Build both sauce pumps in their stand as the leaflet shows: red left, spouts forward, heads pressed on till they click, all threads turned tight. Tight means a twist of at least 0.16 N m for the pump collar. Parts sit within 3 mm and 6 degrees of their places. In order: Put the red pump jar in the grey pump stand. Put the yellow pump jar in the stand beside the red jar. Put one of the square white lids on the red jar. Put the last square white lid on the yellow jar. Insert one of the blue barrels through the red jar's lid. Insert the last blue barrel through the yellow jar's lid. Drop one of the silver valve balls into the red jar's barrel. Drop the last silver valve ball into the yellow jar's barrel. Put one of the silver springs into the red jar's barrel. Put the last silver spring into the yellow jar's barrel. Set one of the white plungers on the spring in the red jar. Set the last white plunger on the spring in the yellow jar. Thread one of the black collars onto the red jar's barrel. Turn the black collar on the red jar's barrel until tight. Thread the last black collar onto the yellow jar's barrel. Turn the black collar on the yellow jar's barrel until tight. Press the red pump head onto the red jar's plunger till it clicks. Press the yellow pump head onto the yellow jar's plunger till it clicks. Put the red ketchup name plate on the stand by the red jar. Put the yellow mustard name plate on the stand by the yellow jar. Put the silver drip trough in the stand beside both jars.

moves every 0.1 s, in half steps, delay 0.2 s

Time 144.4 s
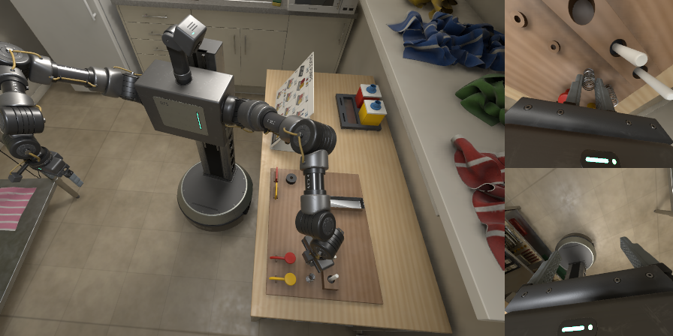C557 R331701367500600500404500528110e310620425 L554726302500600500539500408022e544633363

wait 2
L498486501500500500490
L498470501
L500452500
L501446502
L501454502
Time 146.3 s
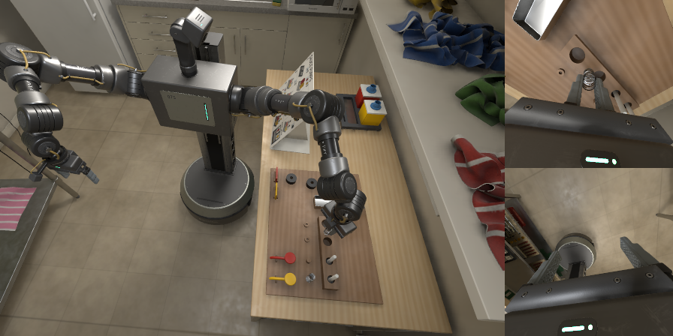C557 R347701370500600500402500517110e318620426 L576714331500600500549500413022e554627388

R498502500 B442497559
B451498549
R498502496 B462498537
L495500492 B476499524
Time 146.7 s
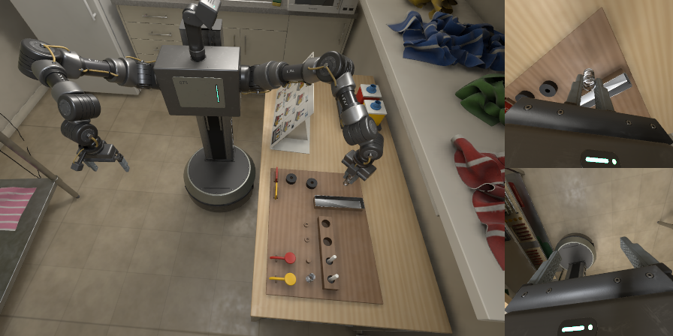C557 R373700382500600500400500498110e335620431 L606714388500600499565500424022e574627444

R496504494
R496504494 L496502490
L496502490
hold
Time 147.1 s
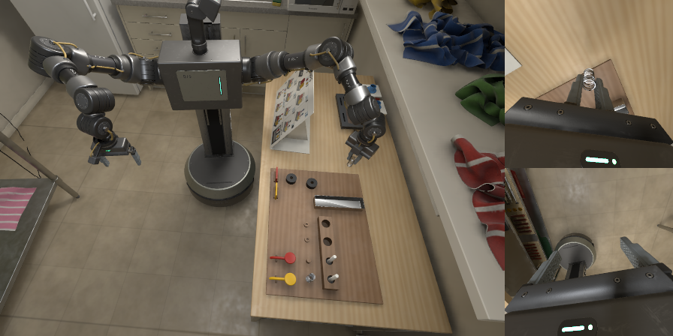C557 R378700385500600500400500494110e339620432 L610714400500600499568500427022e577627456

hold
hold
hold
R498502498
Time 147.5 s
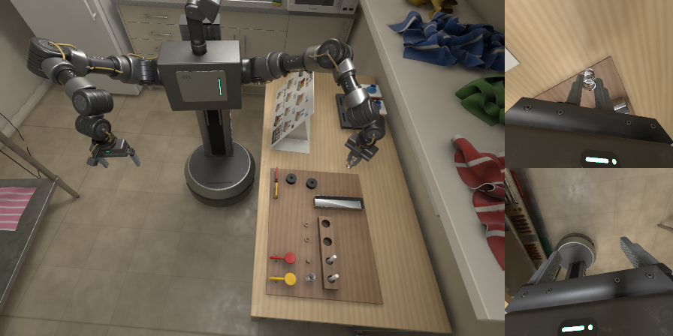C557 R377700385500600500400500494110e338620432 L610714400500600500568500427022e576627455

hold
hold
hold
L500496500
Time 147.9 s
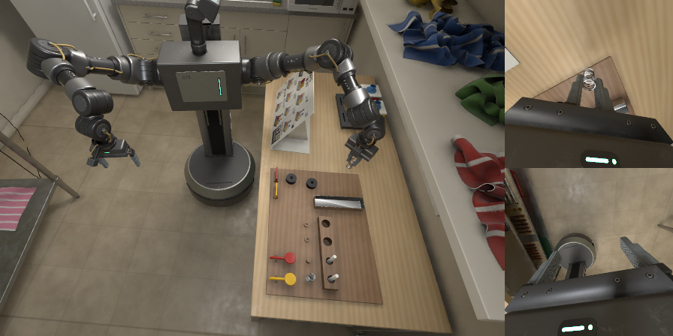C557 R377701384500600500400500494110e338620432 L610714399500600500568500427022e576627455

L500490502
L504466512
L511446528
L526442557
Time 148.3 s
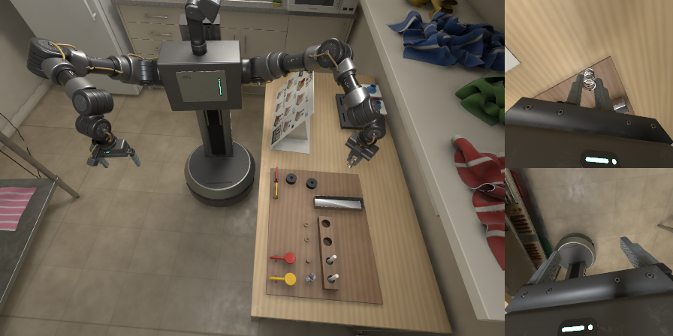C557 R377701384500600500400500494110e338620432 L610713399500600500568500427022e576627455

L537456587
L545470605
L549476611
L549478609
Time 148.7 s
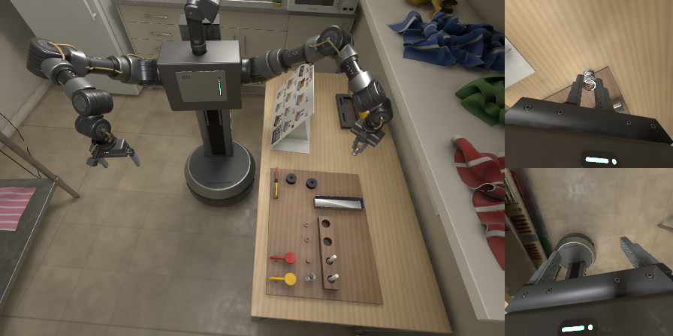C557 R377701384500600500400500494110e338620432 L616703414500600499568500427022e578620468

L547478611
L545476609
L547476609
L547478609
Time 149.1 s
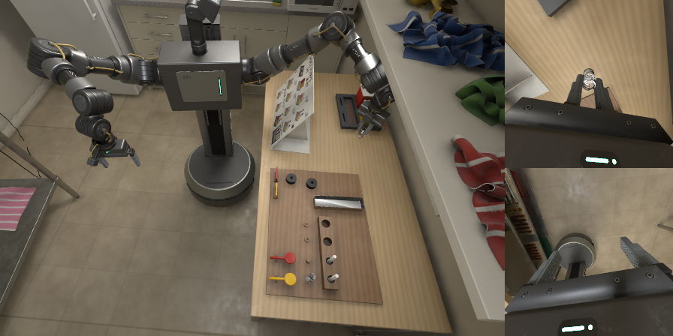C557 R377701384500600500400500494110e338620432 L625698435500600499568500427022e581616484

L549478609
L549476611500502500500
L547476609
L547476609
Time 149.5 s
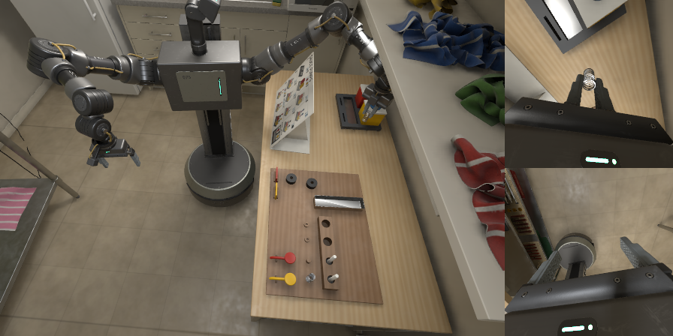C557 R377701385500600500400500494110e338620432 L634695454499600499568500427022e582615493

L547476607
L549476609
L549476609
L547478609
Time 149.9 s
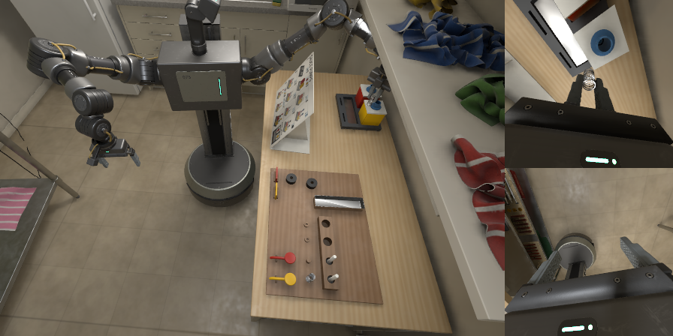C557 R377701385500600500400500494110e338620432 L644690477499600499567500426022e582614503

L547478609
L545480603
L543482595
L532502573
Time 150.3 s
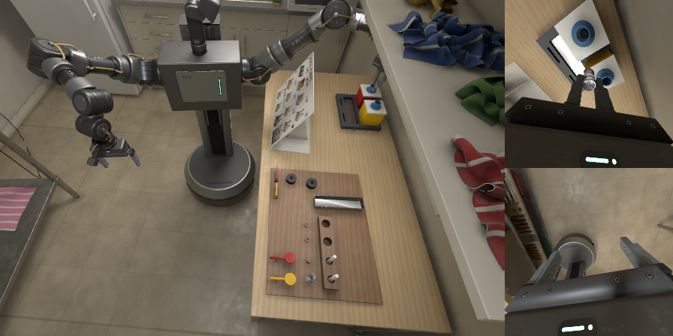C557 R377701385500600500400500494110e338620432 L652686496499600499567500426022e583616505

L522524551
L511534528
L504532510
L500522500
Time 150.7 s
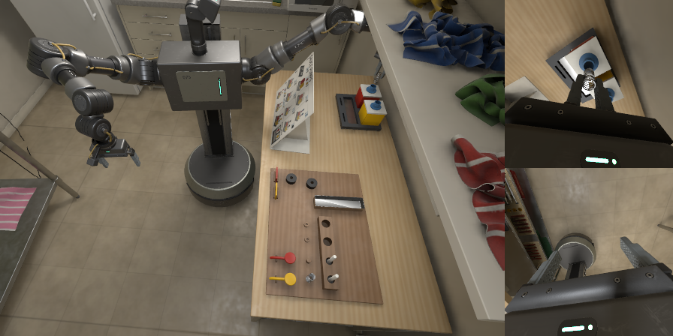C557 R377701385500600500400500494110e338620432 L658687509499600499567500426022e587620507

L500514498
L500506500
hold
hold
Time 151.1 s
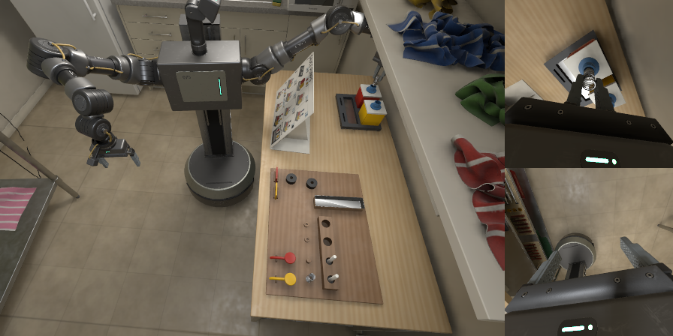C557 R377701384500600500400500494110e338620432 L658691509500600499567500426022e588622509

L498500500
hold
hold
L500500500
L500502500500502500500
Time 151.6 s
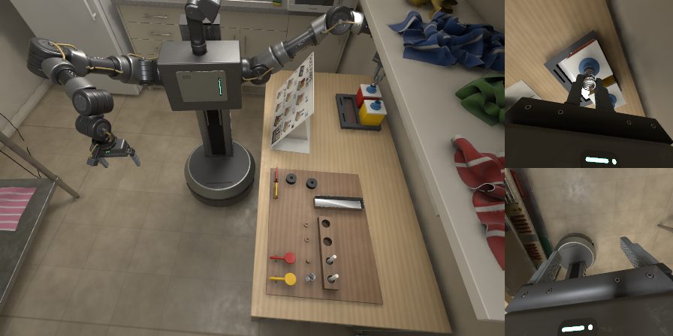C557 R377701385500600500400500494110e338620432 L658692509500600499567500426022e588622509

L500506498
L498508498
L498510498
L498512500
L500512500
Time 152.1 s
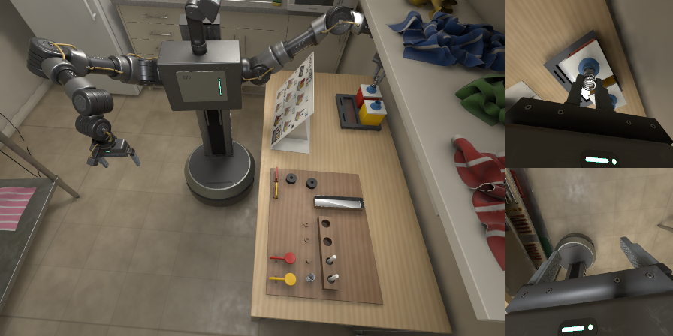C557 R377701385500600500400500494110e338620432 L658693509499600500567500425022e588622510

L500512500
L500512500
L500512500
L500512502
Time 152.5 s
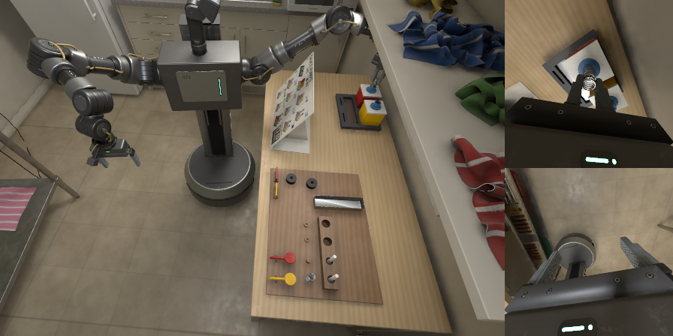C557 R377701385500600500400500494110e338620432 L658695509499600499567500425022e589623511

L500512500
L500512500
L500512500
L500512500
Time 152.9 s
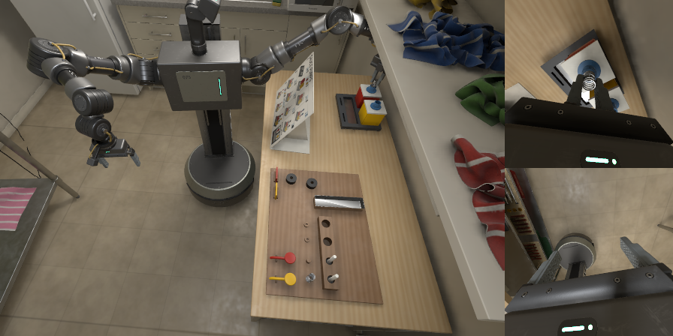C557 R377701385500600500400500494110e338620432 L658698509500600499567500425022e589624512

L498512500
L498510500
L500508502
hold
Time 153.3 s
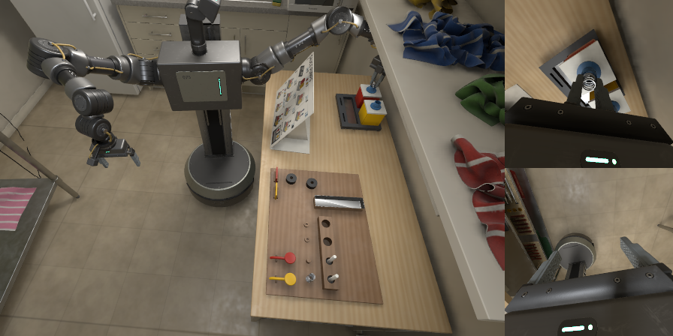C557 R377701385500600500400500494110e338620432 L658700509500600500567500425022e589625513

hold
hold
L498498500500500500511
hold
hold
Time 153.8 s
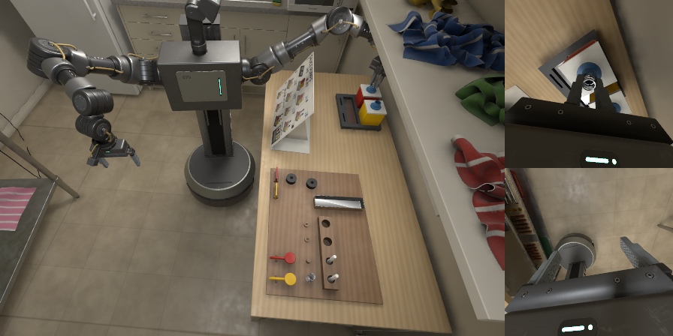C557 R377701385500600500400500494110e338620432 L658701509500600499567500425022e590625513

L500500500
hold
L500492500
L500482500
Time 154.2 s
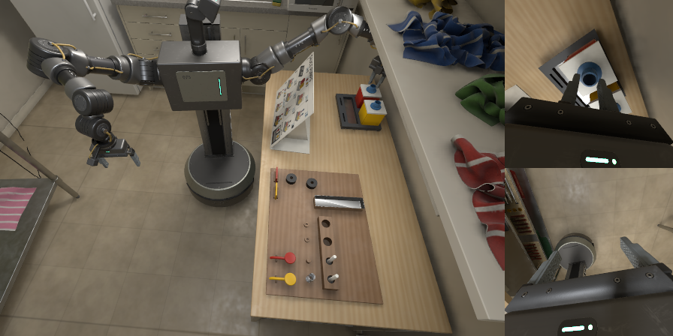C557 R377701385500600500400500494110e338620432 L658701509499600499567500425033e590625513

L500476500
L500480500
hold
L500496500
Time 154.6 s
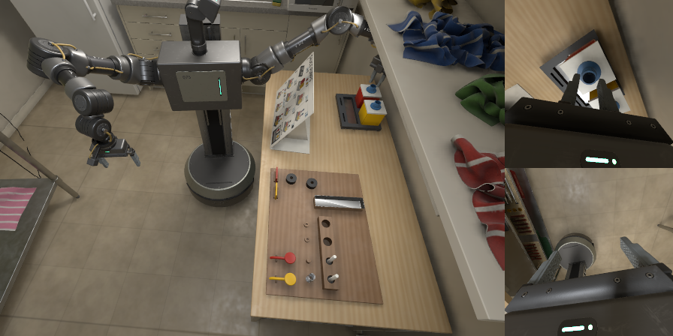C557 R377701385500600500400500494110e338620432 L658698509499600499567500425033e589624512

hold
hold
hold
B500500495
B500500481
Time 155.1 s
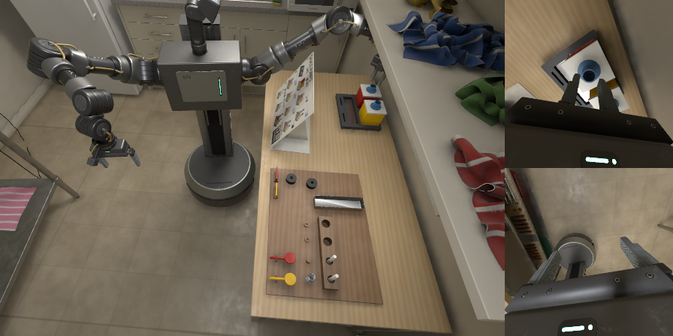C557 R377701385500600500400500494110e338620432 L658697509499600500567500425033e589624511

R498500500 L500500498 B500500462
L498498496 B500500450
R494502500 L496496494 B500500448
B500500457
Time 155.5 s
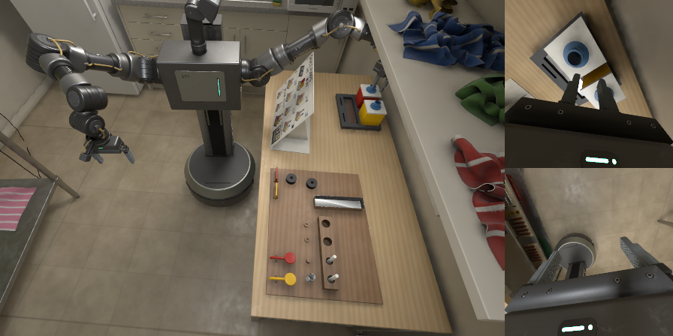C557 R366701391500600500400500503110e331620442 L657697490499600499560500420033e588624498

L500500502 B500500475
R504498501 B503500492
R506498499 L505504505 B513500501
L502502502 B527500502
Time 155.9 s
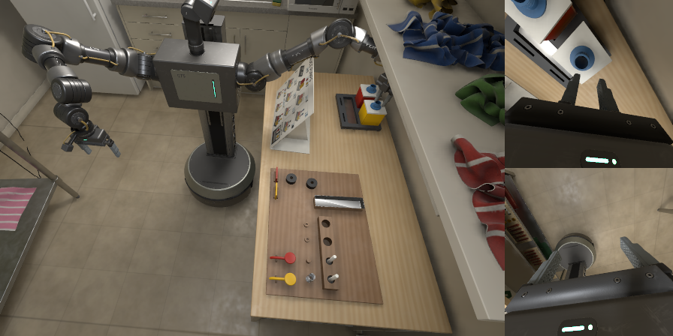C557 R355701398500600500401500512110e325620452 L653697471500600500553500415033e586624486

B540500506
B551501509
B559501508
B564501506
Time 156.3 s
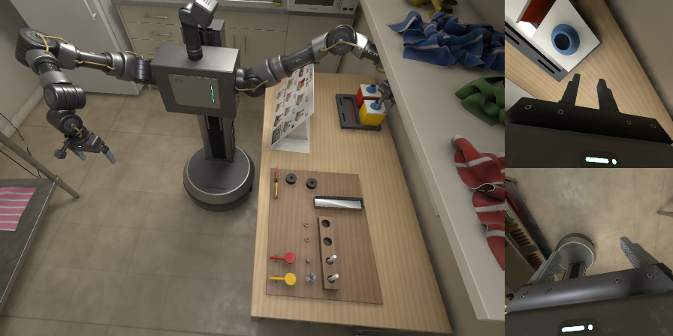C557 R352701387500600500401500513110e323620444 L651697458499600499552500414033e584624475

B565501504
B563502504
B557502503
B548502502
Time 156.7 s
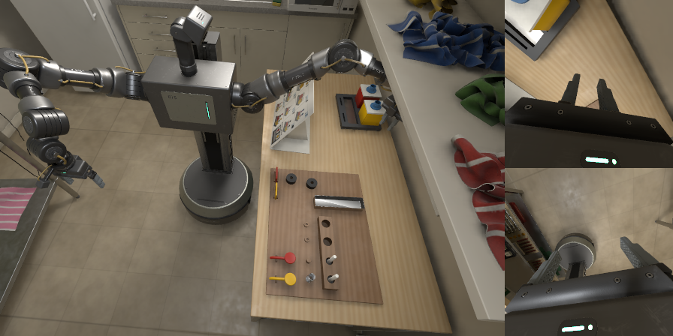C557 R350701356500600500401500512110e320620411 L648697429499600500552500415033e581624444

B537502499
B524501499
B510501496
B501501485
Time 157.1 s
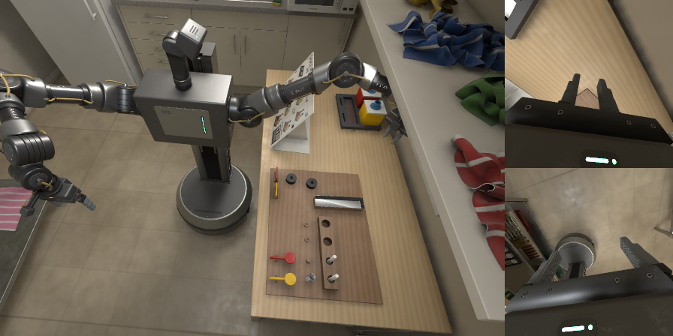C557 R349701340500600501401500511110e319620396 L647697416499600500553500415033e579624431

B499501468
R497498505 L498498500 B500501452
L496498491 B500501445
B500501450
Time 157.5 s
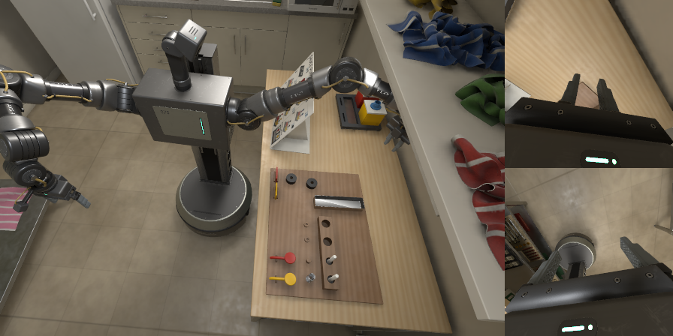C557 R340700347500600500402500519110e314620403 L643697399499600499546500411033e576624418

B500501465
B500501485
R506496500 L506502509
hold
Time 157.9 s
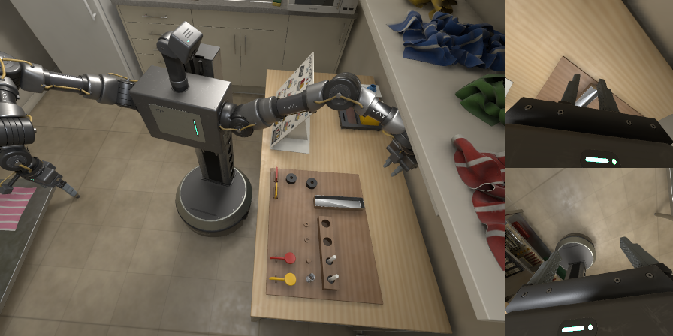C557 R328701358500600500404500529110e309620416 L635697377500600500537500407033e571624404

hold
hold
hold
hold
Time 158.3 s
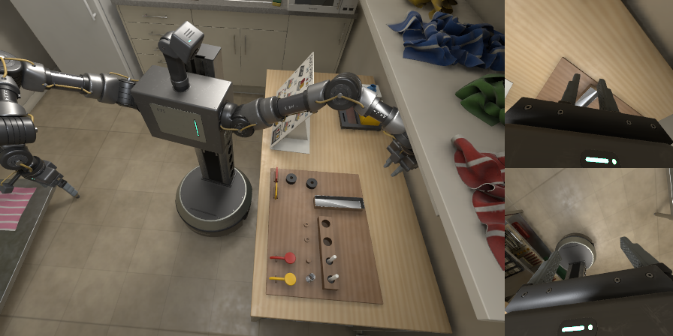C557 R329701357500600500404500529110e309620416 L635697378499600500537500407033e571624404

hold
R500500500
hold
hold
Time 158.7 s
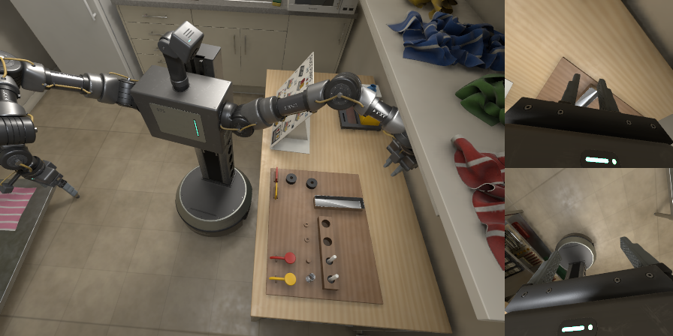C557 R329701357500600500404500529110e309620416 L636697378499600500537500407033e571624404

L497480497 B500500500
L488464487500500500507
L465464462
L440482436
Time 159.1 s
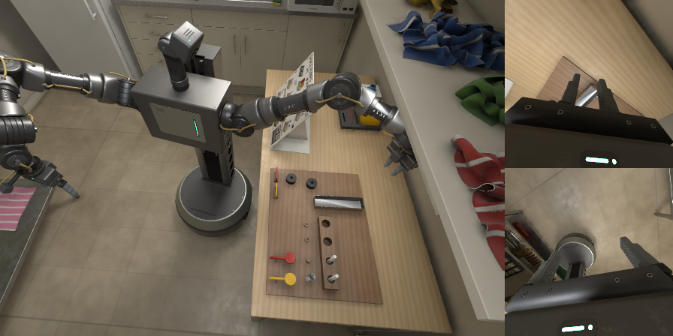C557 R329701357500600500404500529110e309620416 L635695378499600500537500407033e571624403

L423500416
L419512410
L415518407
L415520407
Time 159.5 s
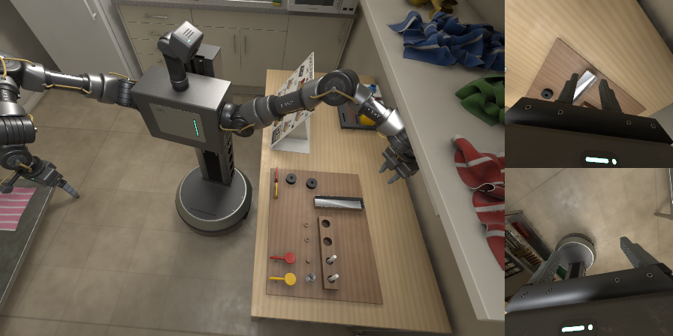C557 R329701357500600500404500529110e309620416 L624692365500600500537500407040e566618401

L416518409
L416520409
L415520407
L416520409
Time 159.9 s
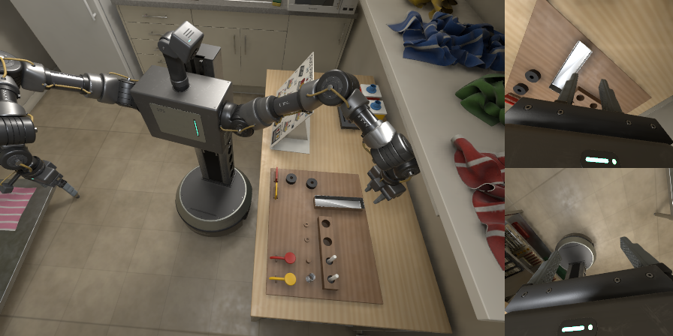C557 R329701357500600500404500529110e309620416 L608696347500600500537500407040e564617397

L415520407
L418518408
L416518409
L416518409
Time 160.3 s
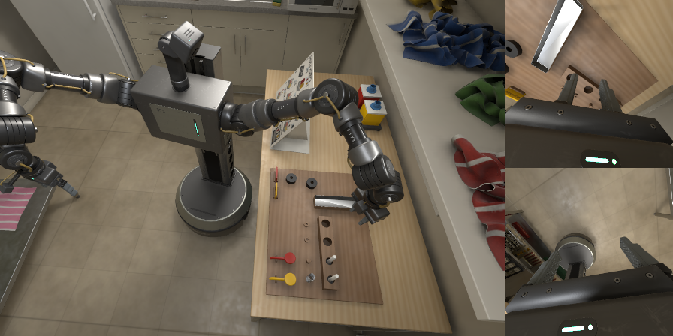C557 R329701357500600500404500529110e309620416 L591700329500600500537500407040e561618388

L416520409
L417520406
L417518406500498500500
L418518408
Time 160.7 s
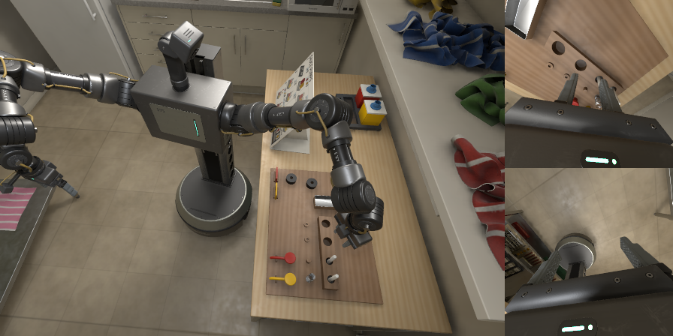C557 R329701357500600500404500529110e309620416 L575704312500600500537500407040e554621374

L422518413
L428520421
L446530440
L465540460
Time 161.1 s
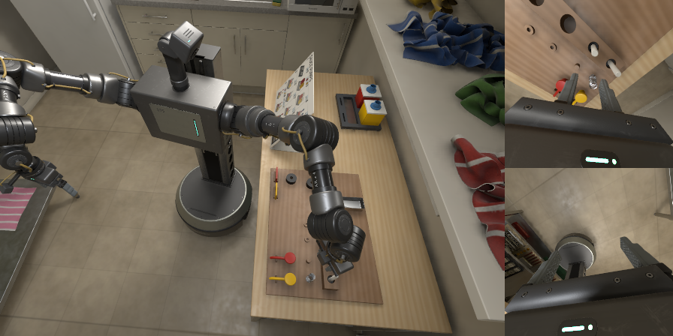C557 R329701357500600500404500529110e309620416 L558708292500600501538501407040e540626356

L483544479
L494536491
L500524500
L501514502
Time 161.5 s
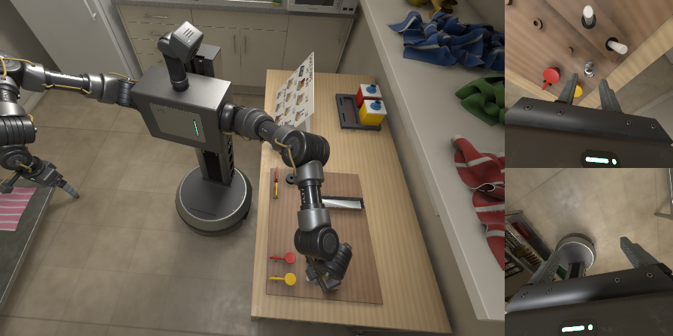C557 R329701357500600500404500529110e309620416 L553715287500600501538501407040e537631351

hold
hold
hold
L503514501
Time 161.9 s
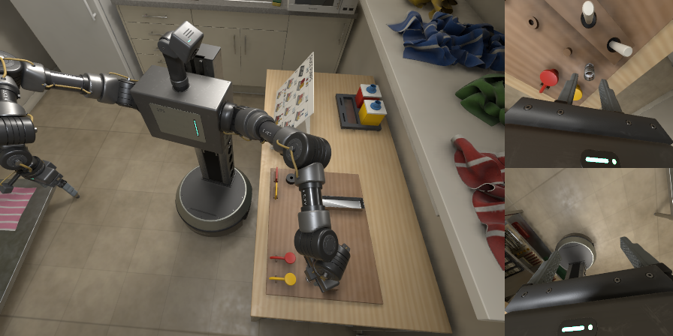C557 R329701357500600500404500529110e309620416 L553718287500600500538500407040e538633351

L505528502
L505538502
L503534501
L500526500
L498514501
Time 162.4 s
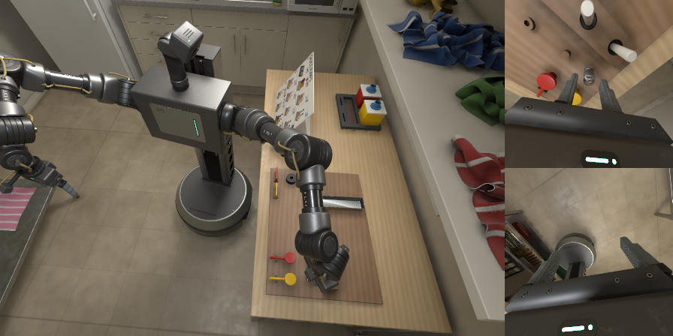C557 R329701357500600500404500529110e309620416 L554723287500600500538501407040e540635350

hold
hold
L500500500
L500500500500500500476
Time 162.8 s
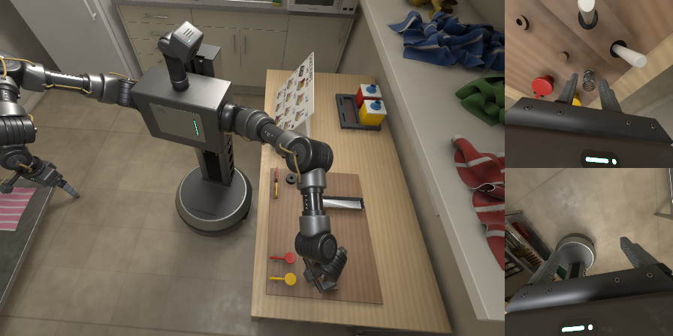C557 R329701357500600500404500529110e309620416 L553726287500600500538500407040e541636350

hold
hold
hold
hold
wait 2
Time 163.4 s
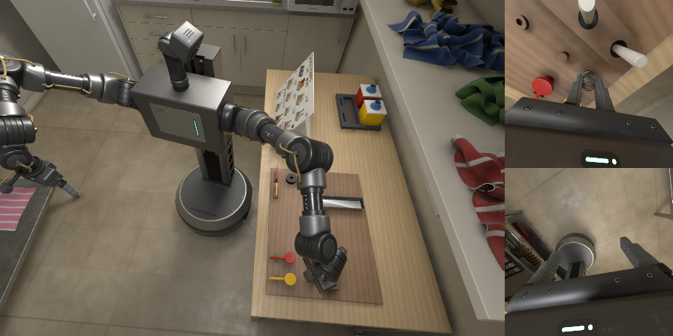C557 R329701357500600500404500529110e309620416 L553726287500600500538500407022e541636350

hold
L500482500500500500490
L500458500
L500422500
L500400500
L498394501
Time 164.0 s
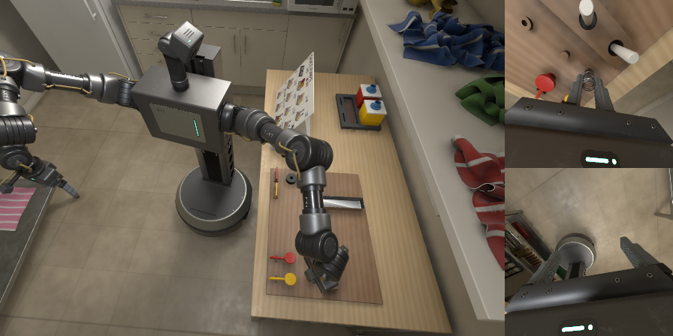C557 R329701357500600500404500529110e309620416 L553721287500600500538500407022e540635350

L498408501
L500434500
L502456499500500500500
L500478500
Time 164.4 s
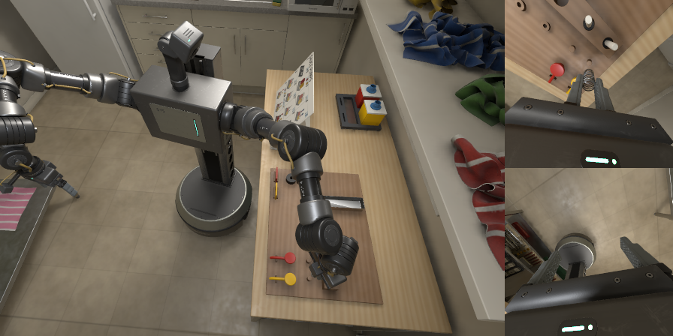C557 R329701357500600500404500529110e309620416 L553702287500600500538500407022e534626352

hold
hold
hold
B499500501
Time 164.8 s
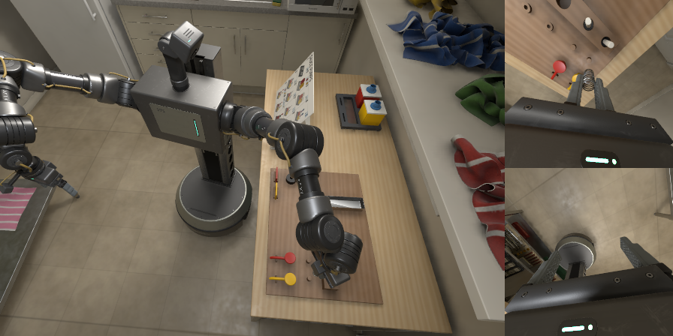C557 R329701357500600500404500529110e309620416 L553698287500600500538500407022e531624353

B494500509
L501500502 B484500525
R503498503 L505498507 B472499544
R508494505 L511498511 B462498560
B456497569
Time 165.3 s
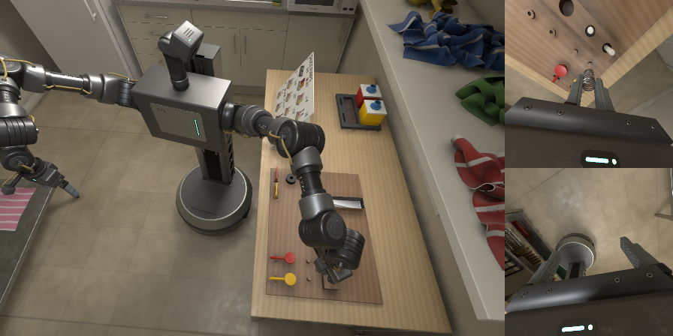C557 R332701357500600501404500526110e311620415 L558698292500600501540501408022e535624357

L506498507498500501500 B455497570
R498500498 B457497567
B462498558
R496502499 B471498543
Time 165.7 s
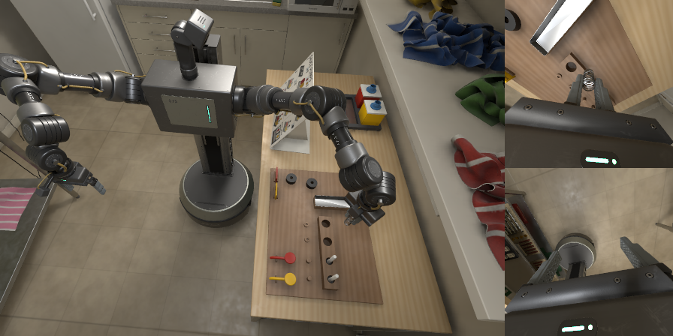C557 R357700356500600500400500508110e324620409 L591698335499600500556500417022e556624394

L496500496 B482499526
L496502492
R494506494 L494502488
hold
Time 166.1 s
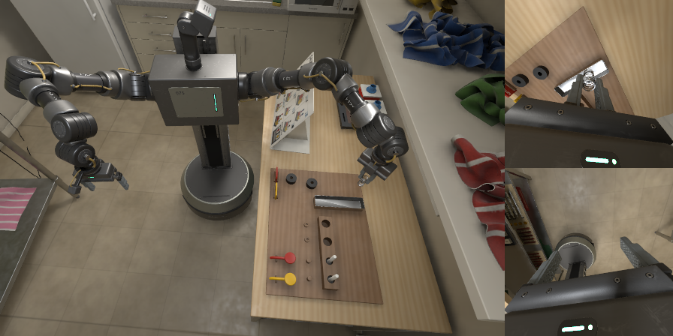C557 R374700359500600500400500495110e335620406 L609697370500600499567499426022e566624423

hold
hold
hold
hold
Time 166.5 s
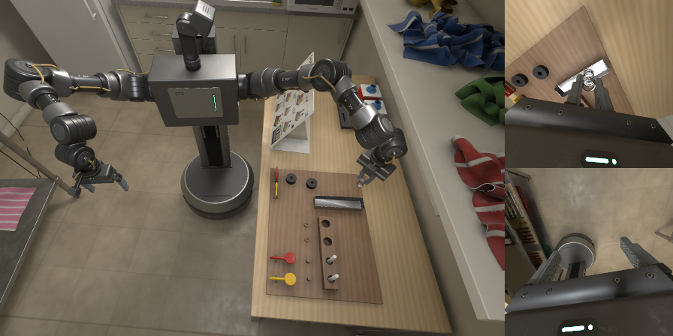C557 R373701359500600500400500495110e334620407 L608698368500600500567500425022e566624423

hold
hold
hold
hold
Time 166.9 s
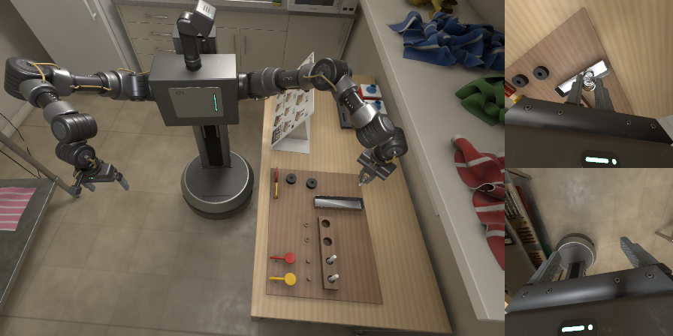C557 R373701359500600500400500495110e334620407 L608698368500600500567500425022e566624423

L500496500
L500490500
L506468510
L517450525
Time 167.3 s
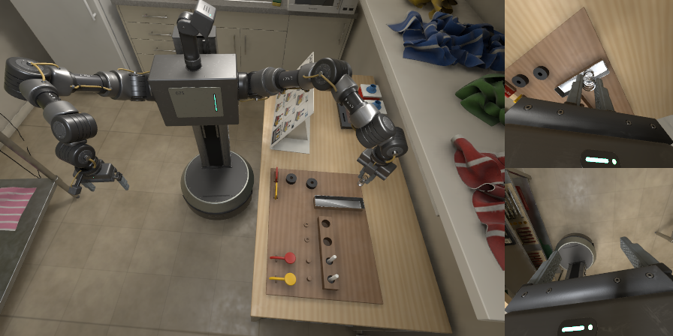C557 R373701359500600500400500495110e334620407 L608697368500600500567500425022e565624423

L536450553
L553468580
L564486598
L568492602
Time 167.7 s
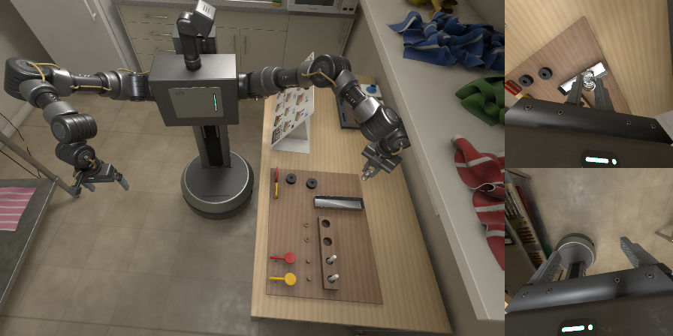C557 R373701359500600500400500495110e335620407 L611690373500600499567499425022e565621425

L564494602
L560494602
L556492604
L556492608
